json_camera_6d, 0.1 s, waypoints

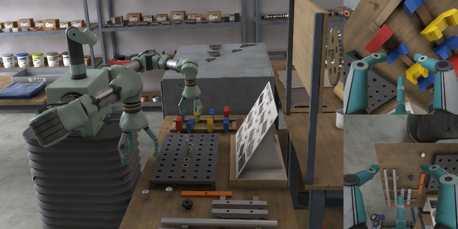R -115 126 1402, 6 93 36, 61 -32 72, 104, tips 0 -60 146, 52 30 147, -52 30 147. L 107 -11 2156, 8 91 40, 36 -40 84, 67, tips 0 41 147, 36 -20 147, -36 -21 147. Base. Camera 867, -7 -93 -35
{"right": {"position": [-0.115, 0.126, 1.402], "rotation": [-0.788, -0.171, 0.591, 0.612, -0.319, 0.724], "gripper": 0.104, "thumb": [0.000, -0.060, 0.146], "index": [0.052, 0.030, 0.147], "middle": [-0.052, 0.030, 0.147]}, "left": {"position": [0.107, -0.011, 2.156], "rotation": [-0.931, -0.077, 0.356, 0.356, -0.400, 0.844], "gripper": 0.067, "thumb": [0.000, 0.041, 0.147], "index": [0.036, -0.020, 0.147], "middle": [-0.036, -0.021, 0.147]}, "base": [0.000, 0.000, 0.000]}

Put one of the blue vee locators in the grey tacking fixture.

{"right": {"position": [-0.115, 0.126, 1.401], "rotation": [-0.788, -0.171, 0.591, 0.612, -0.319, 0.724], "gripper": 0.104, "thumb": [0.000, -0.060, 0.146], "index": [0.052, 0.030, 0.147], "middle": [-0.052, 0.030, 0.147]}, "left": {"position": [0.103, -0.010, 2.157], "rotation": [-0.783, -0.173, 0.598, 0.615, -0.360, 0.701], "gripper": 0.067, "thumb": [0.000, 0.042, 0.147], "index": [0.036, -0.020, 0.147], "middle": [-0.036, -0.022, 0.147]}, "base": [0.000, 0.001, 0.000]}
